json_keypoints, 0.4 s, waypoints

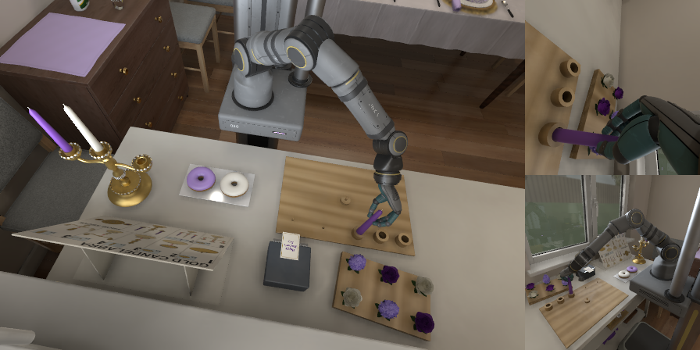R 446 414 915, 35 -33 -88, 69 72 0, 10, tips 13 26 105, 17 48 106, 3 49 106. Base. Camera 775 108 1597, -52 -3 -86, -15 99 5
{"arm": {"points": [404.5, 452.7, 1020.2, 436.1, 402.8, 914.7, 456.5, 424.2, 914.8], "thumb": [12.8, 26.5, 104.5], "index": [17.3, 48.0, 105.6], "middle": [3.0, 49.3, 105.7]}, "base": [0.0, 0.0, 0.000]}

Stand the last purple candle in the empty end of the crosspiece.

{"arm": {"points": [404.3, 446.8, 1059.2, 440.0, 400.8, 953.7, 453.5, 415.5, 953.8], "thumb": [13.7, 34.5, 102.6], "index": [17.4, 42.5, 103.6], "middle": [3.2, 46.1, 104.5]}, "base": [-0.1, 0.1, 0.000]}
